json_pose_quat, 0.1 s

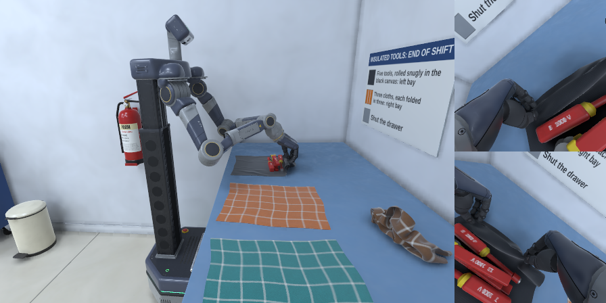R 582 -88 881, 2 13 -99, 99 13 4, 0, tips 16 48 124, 22 56 127, 3 48 126, -12 47 122, -28 49 110. L 612 99 835, 1 -7 -100, -100 7 -2, 6, tips 16 -35 124, 21 -54 126, 4 -58 125, -13 -57 122, -28 -57 109. Base. Camera 420 -1226 1282, -12 95 -30, 99 11 -4
{"right": {"position": [0.582, -0.088, 0.881], "rotation": [0.034, -0.655, -0.752, -0.055], "gripper": 0.000, "thumb": [0.016, 0.048, 0.124], "index": [0.022, 0.056, 0.127], "middle": [0.003, 0.048, 0.126], "ring": [-0.012, 0.047, 0.122], "little": [-0.028, 0.049, 0.110]}, "left": {"position": [0.612, 0.099, 0.835], "rotation": [0.020, 0.681, -0.732, 0.029], "gripper": 0.006, "thumb": [0.016, -0.035, 0.124], "index": [0.021, -0.054, 0.126], "middle": [0.004, -0.058, 0.125], "ring": [-0.013, -0.057, 0.122], "little": [-0.028, -0.057, 0.109]}, "base": [0.000, 0.000, 0.000]}

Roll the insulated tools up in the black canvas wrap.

{"right": {"thumb": [0.019, 0.079, 0.109], "index": [0.019, 0.032, 0.117], "middle": [0.005, 0.038, 0.120]}, "left": {"position": [0.610, 0.100, 0.834], "rotation": [0.021, 0.681, -0.732, 0.028], "gripper": 0.000, "thumb": [0.015, -0.040, 0.124], "index": [0.021, -0.047, 0.125], "middle": [0.004, -0.054, 0.125], "ring": [-0.013, -0.052, 0.122], "little": [-0.028, -0.052, 0.109]}}
